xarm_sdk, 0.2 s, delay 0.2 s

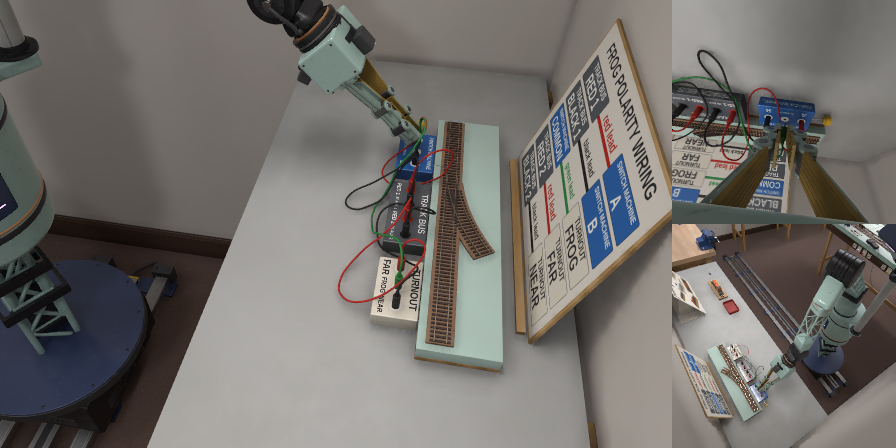R 629 648 936, 56 40 -73, -58 81 0, 10. Base. Camera 1155 -53 1595, -49 48 -73, 70 72 0
arm.set_servo_cartesian([628.6, 648.1, 936.3, 179.8, 43.1, -144.7])
arm.set_gripper_position(50)
base.move(0.0, 0.0, 0.0)

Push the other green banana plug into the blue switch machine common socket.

arm.set_servo_cartesian([628.7, 647.0, 927.9, 180.5, 43.1, -144.2])
arm.set_gripper_position(28)
